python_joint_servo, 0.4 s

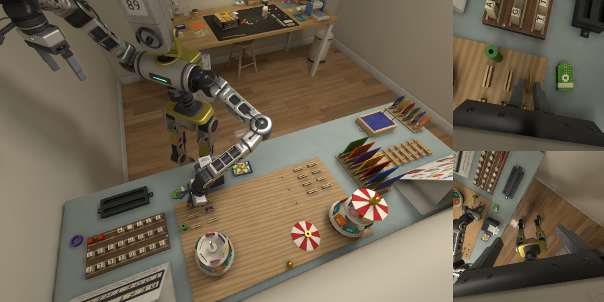R joints 154 1 -130 47 -22 115 -143, 398 -67 566, 0 0 -100, 0 -100 0, 110. L joints 64 71 -82 100 -93 51 -19, 467 317 55, 30 -30 -91, -70 -71 0, 20. Torso joints 469. Base. Camera 682 620 921, -51 -27 -82, -44 90 -2
right.servo_j([2.693, 0.023, -2.264, 0.818, -0.393, 2.007, -2.493])
right.gripper.move(0.110)
left.servo_j([1.111, 1.245, -1.434, 1.742, -1.625, 0.882, -0.337])
left.gripper.move(0.020)
torso.move(0.469)
base.move(0.000, 0.000, 0.000)

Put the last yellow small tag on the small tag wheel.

left.servo_j([1.108, 1.243, -1.435, 1.741, -1.628, 0.880, -0.337])
left.gripper.move(0.000)
